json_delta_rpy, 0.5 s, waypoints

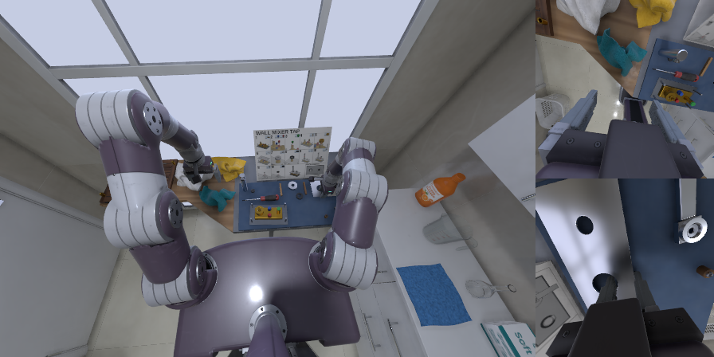R 454 -351 31, 1 0 -100, -100 3 -1, 33. L 431 215 289, -1 0 -100, 0 -100 0, 94. Base. Camera 13 -7 920, 53 -5 -84, -9 -100 0

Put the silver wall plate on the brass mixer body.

{"right": {"position": {"x": -37.4, "y": 29.0, "z": 25.3}, "rotation": {"roll": -0.3, "pitch": 0.0, "yaw": 7.7}, "grip": 0.21}, "left": {"position": {"x": -0.6, "y": 0.1, "z": 0.3}, "rotation": {"roll": 0.2, "pitch": -0.3, "yaw": 0.0}}, "base": {"forward": 0.4, "left": 0.5, "turn_left": 0.0}}
